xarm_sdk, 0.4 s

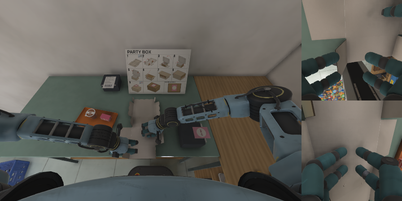R 337 26 22, -1 53 -85, -1 85 53, 14, tips 19 -15 131, 19 14 131, -19 14 131, -19 -15 131. L 239 113 49, 0 -26 -97, 0 -97 26, 35, tips 18 26 111, 19 -25 110, -19 -25 109, -19 26 111. Base. Head 0 54. Camera 123 1 635, 58 0 -81, 0 -100 0
right.set_servo_cartesian([337.2, 26.1, 22.0, 147.8, 0.0, -179.1])
right.set_gripper_position(103)
right.move_thumb(18.5, -15.3, 131.1)
right.move_index(18.6, 14.4, 131.1)
right.move_middle(-18.6, 14.4, 130.8)
right.move_ring(-18.6, -15.1, 131.1)
left.set_servo_cartesian([238.7, 113.5, 49.1, 164.8, -0.3, 0.1])
left.set_gripper_position(270)
left.move_thumb(18.5, 26.3, 110.7)
left.move_index(18.6, -25.3, 109.5)
left.move_middle(-18.6, -25.2, 109.4)
left.move_ring(-18.6, 26.2, 110.5)
base.move(0.0, 0.0, 0.0)
head.move(0.0, 54.4)

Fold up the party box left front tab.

right.set_servo_cartesian([336.7, 27.1, 16.3, 147.7, -0.1, -179.2])
right.set_gripper_position(148)
right.move_thumb(18.5, -21.5, 133.2)
right.move_index(18.6, 14.1, 131.2)
right.move_middle(-18.6, 14.7, 130.9)
right.move_ring(-18.6, -22.5, 133.2)
left.set_servo_cartesian([239.7, 68.6, 50.6, 157.2, -0.3, -0.1])
left.set_gripper_position(272)
left.move_thumb(18.5, 26.5, 110.6)
left.move_index(18.6, -26.7, 110.9)
left.move_middle(-18.6, -26.1, 110.3)
left.move_ring(-18.6, 26.7, 110.5)
base.move(-0.1, -0.1, 0.0)
head.move(0.1, 54.3)
